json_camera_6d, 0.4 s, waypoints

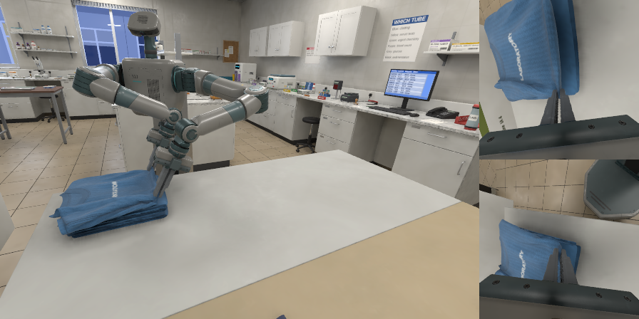R -402 40 1053, -43 89 12, 78 30 54, 6. L -301 124 860, -46 87 18, 78 30 54, 6. Base. Camera 555, 4 -92 -38
{"right": {"position": [-0.402, 0.040, 1.053], "rotation": [-0.449, -0.332, 0.830, 0.782, 0.303, 0.544], "gripper": 0.006}, "left": {"position": [-0.301, 0.124, 0.860], "rotation": [-0.419, -0.393, 0.818, 0.784, 0.297, 0.544], "gripper": 0.006}, "base": [0.000, 0.000, 0.000]}

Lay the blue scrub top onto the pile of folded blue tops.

{"right": {"position": [-0.389, 0.056, 1.067], "rotation": [-0.446, -0.337, 0.829, 0.783, 0.303, 0.544], "gripper": 0.004}, "left": {"position": [-0.288, 0.141, 0.874], "rotation": [-0.421, -0.384, 0.822, 0.786, 0.299, 0.542], "gripper": 0.005}, "base": [0.000, 0.000, 0.000]}
